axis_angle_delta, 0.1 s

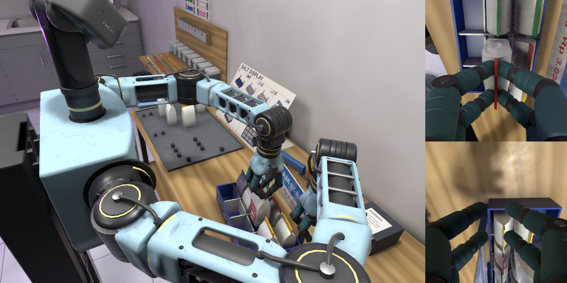R 464 -258 201, 0 1 -100, -98 22 0, 18, tips 18 -17 131, 19 17 131, -19 17 131, -19 -17 131. L 432 -94 198, -2 1 -100, 98 -21 -2, 0, tips 19 6 130, 19 -6 131, -19 -6 130, -19 6 130. Base. Camera 62 -552 768, 35 74 -57, 90 -44 -1

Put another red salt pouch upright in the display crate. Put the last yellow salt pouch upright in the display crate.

right position: 0.0 0.0 0.0; rotation: -1.00 0.09 0.01 0.1; gripper: 1.8; index: 0.0 0.0 0.0; middle: 0.0 0.0 0.0; ring: 0.0 0.0 0.0
left position: 0.0 0.0 -0.6; thumb: 0.0 -2.5 -1.6; index: 0.0 3.9 -3.3; middle: 0.0 3.0 -2.0; ring: 0.0 -3.0 -2.0
base: 0.0 0.0 0.0
